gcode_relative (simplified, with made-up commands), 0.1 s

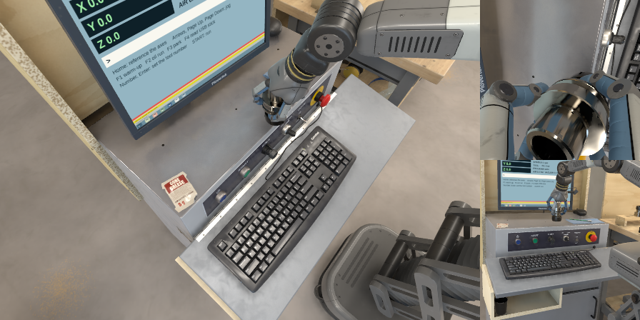R 615 150 1048, 40 1 -92, -70 65 -30, 41, tips 0 -24 121, 34 0 122, 0 30 121, -22 0 122. Camera 392 498 1498, 34 -37 -86, -75 -66 -1

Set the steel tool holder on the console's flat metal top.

G91 G1 X11.0 Y-9.7 Z-2.5 A0.9 B-0.6 C1.3 S25.8
